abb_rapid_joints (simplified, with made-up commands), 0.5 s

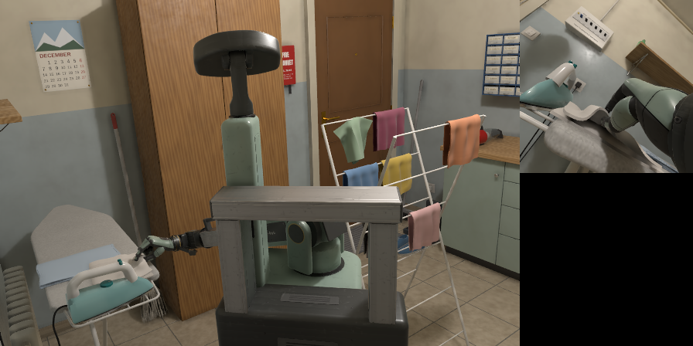R joints -58 70 134 134 101 -80 -111, 205 688 915, -61 60 -51, -35 37 86, 0, tips 14 43 123, 16 60 125, 7 45 65, -10 42 58. Torso joints 644. Camera -1105 -122 1656, 93 23 -28, 22 -97 -7
MoveAbsJ [-58.4,70.0,134.2,134.2,100.6,-79.5,-110.7], v10, fine, tool0;
g_MoveTo 0.0;
Set_thumb [13.8,42.7,122.6];
Set_index [16.5,60.2,124.8];
Set_middle [6.6,44.6,64.6];
Set_ring [-10.1,41.9,57.6];
Set_torso [644.2];

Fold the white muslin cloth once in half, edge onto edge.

MoveAbsJ [-58.5,70.7,132.7,132.7,100.6,-79.2,-110.0], v20, fine, tool0;
g_MoveTo 10.5;
Set_thumb [14.9,27.9,124.5];
Set_index [14.5,65.1,125.7];
Set_middle [6.6,43.3,74.7];
Set_ring [-10.1,40.6,66.4];
